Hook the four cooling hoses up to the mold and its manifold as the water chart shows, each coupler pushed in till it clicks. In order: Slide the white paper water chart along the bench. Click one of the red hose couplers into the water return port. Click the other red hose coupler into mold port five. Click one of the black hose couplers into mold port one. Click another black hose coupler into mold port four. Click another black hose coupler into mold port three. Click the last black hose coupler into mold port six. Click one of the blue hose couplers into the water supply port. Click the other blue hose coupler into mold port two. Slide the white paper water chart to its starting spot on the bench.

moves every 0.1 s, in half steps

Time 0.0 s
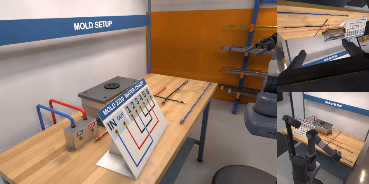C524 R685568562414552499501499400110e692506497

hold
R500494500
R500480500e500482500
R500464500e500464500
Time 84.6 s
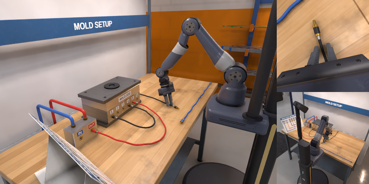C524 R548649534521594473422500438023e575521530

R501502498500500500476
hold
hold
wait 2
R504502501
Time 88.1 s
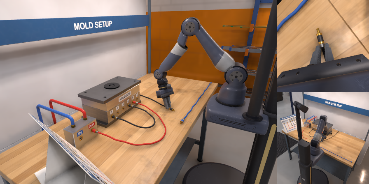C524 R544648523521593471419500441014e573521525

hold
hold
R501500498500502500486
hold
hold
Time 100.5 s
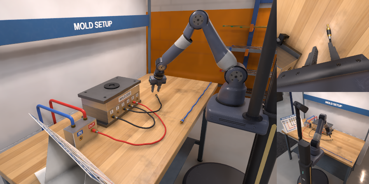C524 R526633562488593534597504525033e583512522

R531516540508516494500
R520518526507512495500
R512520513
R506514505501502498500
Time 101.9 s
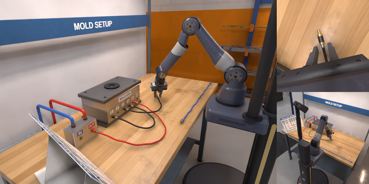C524 R530647568493592538598500518029e574520527

R503508500
R501502498
R501500498500502500500
R503500500500502500471
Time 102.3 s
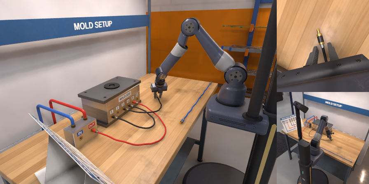C524 R530648567494592538599500517029e574521528

hold
R503500500
hold
hold
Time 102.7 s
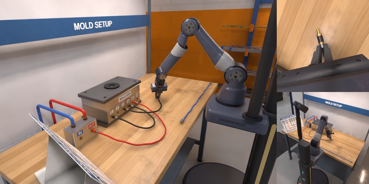C524 R530648567493592538599500517010e574521528

hold
R502498501
R502492501
R502482501
R503470500
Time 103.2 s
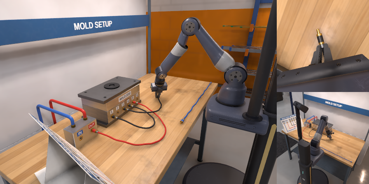C524 R530647568494592538599500517009e574520527

R503464500
R501474498
R500490500
hold
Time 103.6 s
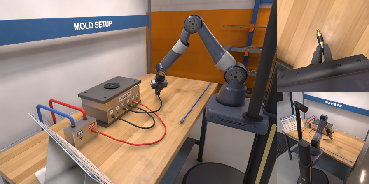C524 R530642567494592538599500517009e577517526

hold
R498482490497492503500
R494466479495484506500
R489462464491478511500
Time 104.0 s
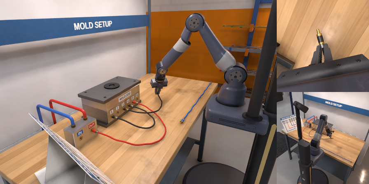C524 R529639566491593537598501521009e580515525

R484468451488472511500
R482480442489466509500
R479492436493464508500
R473502431496464505500
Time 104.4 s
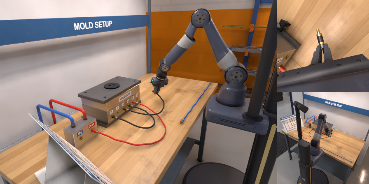C524 R525634553476594526589510545009e585510520

R470508431497464503500
R464506431499464502500
R460500436503464500500
R456498441507466498500
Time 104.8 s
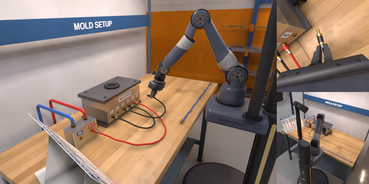C524 R517635539470593519574510567009e582511515

R458498445510468498500
R460498452510470498500
R466500463510476498500
R473504473507482498500
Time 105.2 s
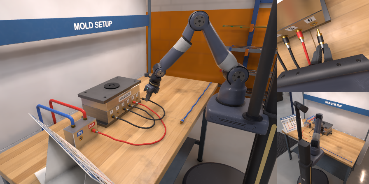C524 R509635529468593519559504581009e578513509

R480508483507488498500
R490506494
hold
hold
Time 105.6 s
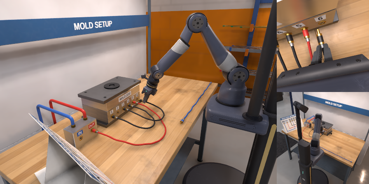C524 R505636526467592521553500585009e575515508

hold
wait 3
R502500510500498500500
R504502520
R504502522
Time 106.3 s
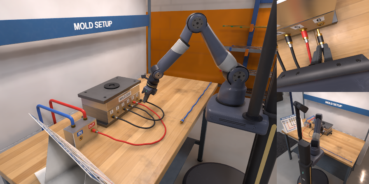C524 R505637528467592520552500585009e575515509

R503502518
R501500511
R499498507
R495498506
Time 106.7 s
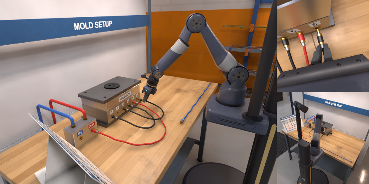C524 R505637530467592520553500585009e575516511

R492498506
R492498506
R495498506
R495498503
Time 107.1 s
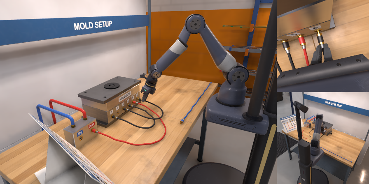C524 R503637532468592520553500585009e574516511

hold
hold
R492496506
R486496509500500503500
